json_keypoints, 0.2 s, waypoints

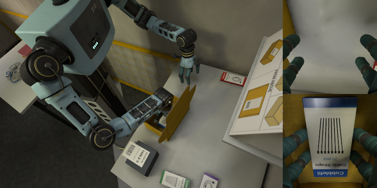R 366 -89 21, 0 0 -100, -94 34 0, 55, tips 18 -35 131, 19 36 131, -19 36 131, -19 -35 131. L 450 126 125, 12 -19 -97, 34 93 -14, 80, tips 19 48 131, 19 -48 131, -19 -47 131, -19 47 131. Base. Camera 515 -429 854, -34 46 -82, 93 29 -22
{"right": {"points": [366.4, -88.8, 141.0, 400.9, -101.7, 20.9, 330.9, -76.1, 21.1], "thumb": [18.2, -34.7, 131.1], "index": [18.6, 36.0, 131.3], "middle": [-18.6, 36.0, 131.4], "ring": [-18.6, -34.8, 131.2]}, "left": {"points": [435.5, 148.9, 242.0, 467.1, 172.6, 118.2, 433.1, 79.8, 132.0], "thumb": [18.7, 48.2, 131.3], "index": [18.6, -47.8, 131.0], "middle": [-18.6, -47.4, 130.6], "ring": [-18.6, 47.5, 131.3]}, "base": [0.0, 0.0, 0.000]}

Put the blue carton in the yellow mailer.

{"right": {"points": [365.6, -90.0, 140.6, 404.2, -104.3, 20.6, 326.9, -75.6, 20.7], "thumb": [18.2, -39.7, 131.1], "index": [18.6, 41.0, 131.3], "middle": [-18.6, 41.0, 131.4], "ring": [-18.6, -39.8, 131.2]}, "left": {"points": [435.4, 148.7, 242.2, 467.0, 172.6, 118.3, 432.9, 79.5, 132.1], "thumb": [18.7, 48.5, 131.2], "index": [18.6, -48.4, 130.9], "middle": [-18.6, -47.8, 130.6], "ring": [-18.6, 47.8, 131.3]}}
